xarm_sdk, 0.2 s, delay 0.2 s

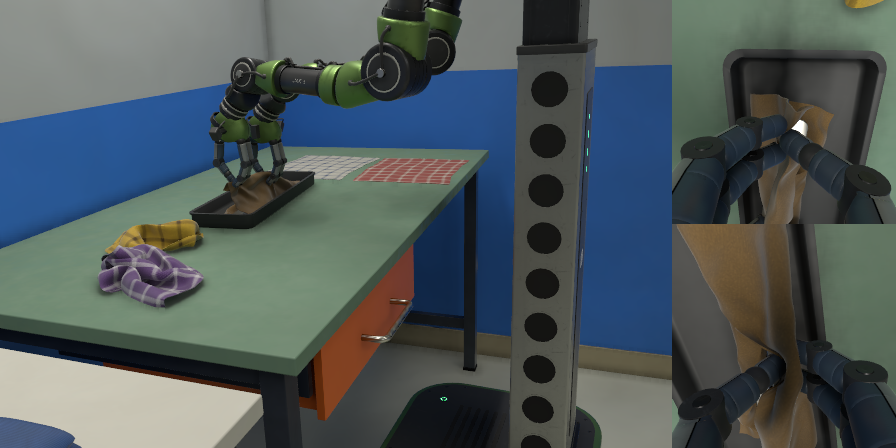R 544 13 873, -4 0 -100, -100 -4 4, 0, tips 0 -6 146, 12 7 148, -12 6 148. L 545 153 900, 0 0 -100, 100 5 0, 0, tips 0 6 145, 12 -6 147, -12 -5 147. Base. Camera -269 1350 1204, 41 -87 -28, -91 -42 -5
right.set_servo_cartesian([544.0, 12.9, 872.9, 177.7, 0.2, -87.7])
right.set_gripper_position(0)
right.move_thumb(0.0, -6.0, 146.1)
right.move_index(11.5, 7.2, 147.6)
right.move_middle(-11.5, 6.4, 147.6)
left.set_servo_cartesian([545.1, 153.5, 899.6, -179.8, 0.2, 93.1])
left.set_gripper_position(0)
left.move_thumb(0.0, 5.7, 145.4)
left.move_index(11.5, -6.4, 147.2)
left.move_middle(-11.5, -4.5, 147.2)
base.move(0.0, 0.0, 0.0)

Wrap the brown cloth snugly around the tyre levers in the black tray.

right.set_servo_cartesian([529.8, 14.9, 871.7, 179.6, 0.1, -87.7])
right.move_thumb(0.0, 11.4, 137.2)
right.move_index(11.5, -7.6, 140.7)
right.move_middle(-11.5, -7.6, 141.0)
left.set_servo_cartesian([508.9, 156.6, 904.4, -179.7, 0.2, 93.1])
left.set_gripper_position(2)
left.move_thumb(0.0, -10.0, 138.0)
left.move_index(11.5, 8.2, 141.3)
left.move_middle(-11.5, 8.4, 141.0)
